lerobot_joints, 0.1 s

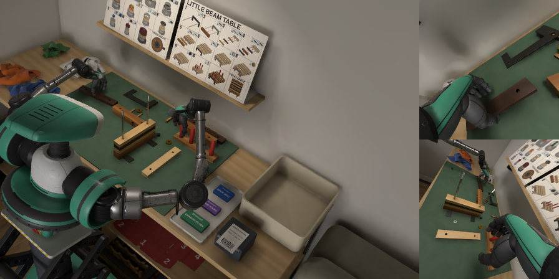R joints 100 47 -58 91 101 -86 -17, 539 -145 1091, 0 0 -100, 45 89 0, 52, tips 15 13 124, 21 80 125, 4 80 125, -13 81 122, -27 83 110. L joints 68 56 -41 66 58 -64 11, 659 480 876, 0 0 -100, -99 -17 0, 53, tips 15 -13 125, 21 -81 126, 4 -81 125, -13 -82 122, -28 -84 109. Torso joints 192. Base. Camera -521 -910 2232, 64 37 -67, 60 -79 14
{"right_j1.pos": 99.6, "right_j2.pos": 47.0, "right_j3.pos": -57.6, "right_j4.pos": 91.1, "right_j5.pos": 101.2, "right_j6.pos": -86.1, "right_j7.pos": -16.5, "right_grip.pos": 55, "right_thumb_x.pos": 14.8, "right_thumb_y.pos": 12.7, "right_thumb_z.pos": 124.4, "right_index_x.pos": 21.2, "right_index_y.pos": 80.1, "right_index_z.pos": 125.3, "right_middle_x.pos": 3.9, "right_middle_y.pos": 80.0, "right_middle_z.pos": 125.1, "right_ring_x.pos": -12.6, "right_ring_y.pos": 80.9, "right_ring_z.pos": 121.6, "right_little_x.pos": -27.1, "right_little_y.pos": 82.6, "right_little_z.pos": 109.7, "left_j1.pos": 67.8, "left_j2.pos": 55.8, "left_j3.pos": -41.3, "left_j4.pos": 66.2, "left_j5.pos": 58.4, "left_j6.pos": -63.6, "left_j7.pos": 10.9, "left_grip.pos": 56, "left_thumb_x.pos": 15.1, "left_thumb_y.pos": -12.8, "left_thumb_z.pos": 124.5, "left_index_x.pos": 20.8, "left_index_y.pos": -80.9, "left_index_z.pos": 125.6, "left_middle_x.pos": 4.1, "left_middle_y.pos": -81.4, "left_middle_z.pos": 125.1, "left_ring_x.pos": -12.5, "left_ring_y.pos": -81.5, "left_ring_z.pos": 121.6, "left_little_x.pos": -27.9, "left_little_y.pos": -83.9, "left_little_z.pos": 109.3, "t1.pos": 191.7, "forward.pos": 0.0, "left.pos": 0.0, "turn_left.pos": 0.0}

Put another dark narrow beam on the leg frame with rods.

{"right_j1.pos": 99.6, "right_j2.pos": 47.0, "right_j3.pos": -57.6, "right_j4.pos": 91.1, "right_j5.pos": 101.2, "right_j6.pos": -86.1, "right_j7.pos": -16.5, "right_grip.pos": 55, "right_thumb_x.pos": 14.9, "right_thumb_y.pos": 13.3, "right_thumb_z.pos": 124.4, "right_index_x.pos": 21.1, "right_index_y.pos": 80.6, "right_index_z.pos": 125.4, "right_middle_x.pos": 4.0, "right_middle_y.pos": 80.0, "right_middle_z.pos": 125.1, "right_ring_x.pos": -12.6, "right_ring_y.pos": 80.5, "right_ring_z.pos": 121.6, "right_little_x.pos": -27.1, "right_little_y.pos": 82.8, "right_little_z.pos": 109.5, "left_j1.pos": 67.4, "left_j2.pos": 55.8, "left_j3.pos": -41.3, "left_j4.pos": 66.3, "left_j5.pos": 58.3, "left_j6.pos": -63.4, "left_j7.pos": 11.0, "left_grip.pos": 55, "left_thumb_x.pos": 15.5, "left_thumb_y.pos": -12.9, "left_thumb_z.pos": 124.5, "left_index_x.pos": 20.8, "left_index_y.pos": -81.1, "left_index_z.pos": 125.6, "left_middle_x.pos": 4.1, "left_middle_y.pos": -80.9, "left_middle_z.pos": 125.2, "left_ring_x.pos": -12.5, "left_ring_y.pos": -80.9, "left_ring_z.pos": 121.7, "left_little_x.pos": -27.9, "left_little_y.pos": -83.1, "left_little_z.pos": 109.3, "t1.pos": 191.7, "forward.pos": -0.2, "left.pos": 0.0, "turn_left.pos": 0.0}
